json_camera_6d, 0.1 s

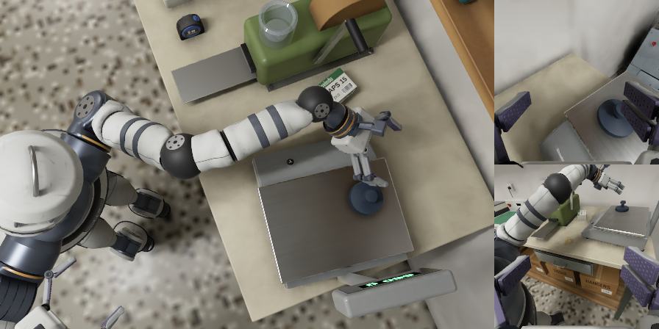R -284 227 806, 64 -60 48, 69 72 -2, 120. L 307 -18 910, 77 42 48, -37 91 -19, 120. Camera 1958, 0 -20 -98
{"right": {"position": [-0.284, 0.227, 0.806], "rotation": [0.333, -0.341, -0.879, 0.693, 0.721, -0.017], "gripper": 0.120}, "left": {"position": [0.307, -0.018, 0.910], "rotation": [0.517, 0.029, -0.856, -0.371, 0.908, -0.193], "gripper": 0.120}}

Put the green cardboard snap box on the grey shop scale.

{"right": {"position": [-0.284, 0.227, 0.806], "rotation": [0.332, -0.341, -0.879, 0.693, 0.721, -0.017], "gripper": 0.120}, "left": {"position": [0.329, -0.043, 0.929], "rotation": [0.471, -0.069, -0.879, -0.282, 0.933, -0.225], "gripper": 0.120}}
